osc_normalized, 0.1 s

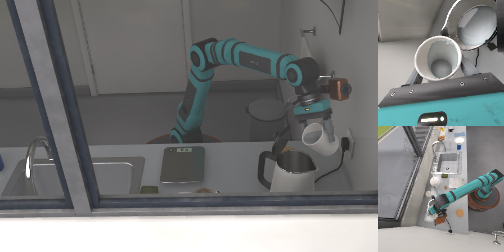R 914 -148 285, 50 -15 -85, -87 -9 -49, 77. Camera 1560 -1226 1216, -63 52 -58, 67 74 -6

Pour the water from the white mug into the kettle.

[0.011, 0.004, 0.019, 0.100, -0.008, -0.041, -0.22]
